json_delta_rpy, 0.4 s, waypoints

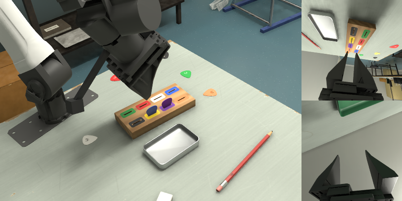R 349 -294 113, 94 11 -33, -4 98 21, 75. L 237 403 82, 14 52 -84, -97 25 -1, 22. Camera 613 72 490, -55 52 -65, 73 68 -8

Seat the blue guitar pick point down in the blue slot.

{"left": {"position": {"x": 5.7, "y": 1.5, "z": -3.3}, "rotation": {"roll": 1.0, "pitch": 0.0, "yaw": 0.5}}}
